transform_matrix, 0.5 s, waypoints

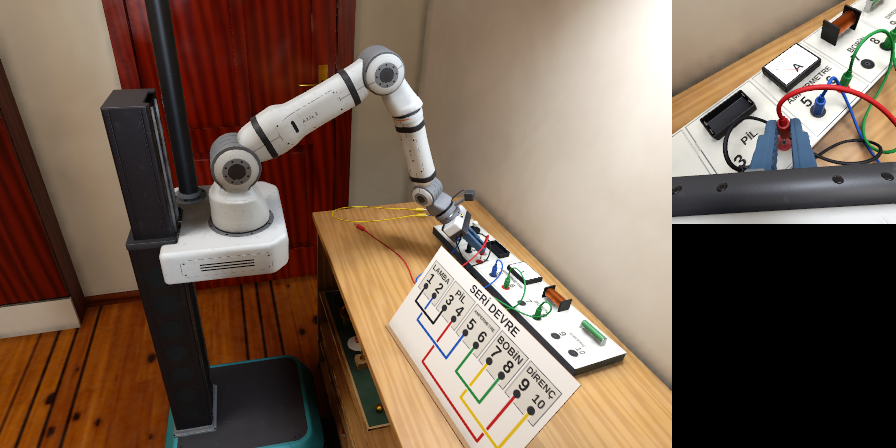R 716 -66 83, 65 -41 -64, -53 -85 0, 12. Base. Camera 85 -1037 817, 18 83 -53, 98 -20 2
matrix: 0.546 -0.534 0.645 0.716 -0.342 -0.846 -0.410 -0.066 0.765 0.004 -0.644 0.083; gripper: 0.012
base: 0.000 0.000 0.000

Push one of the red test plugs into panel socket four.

matrix: 0.546 -0.534 0.645 0.715 -0.342 -0.845 -0.411 -0.063 0.765 0.004 -0.644 0.069; gripper: 0.000
